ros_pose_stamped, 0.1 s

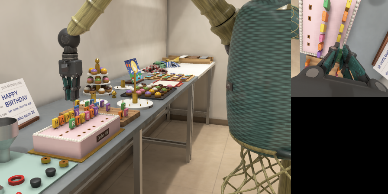R 779 -235 166, 1 0 -100, 91 -41 1, 11. Base. Camera 542 973 447, -5 -97 -23, -100 6 0
pose: {position: {x: 0.7792, y: -0.2355, z: 0.1658}, orientation: {x: 0.840, y: 0.543, z: 0.001, w: 0.004}}
gripper: {position: 0.0112}
base: {forward: 0.0000, left: 0.0000, turn_left: 0.000}

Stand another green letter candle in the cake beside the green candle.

pose: {position: {x: 0.7783, y: -0.1809, z: 0.1659}, orientation: {x: 0.840, y: 0.543, z: 0.003, w: 0.002}}
gripper: {position: 0.0004}
base: {forward: 0.0002, left: 0.0000, turn_left: 0.000}
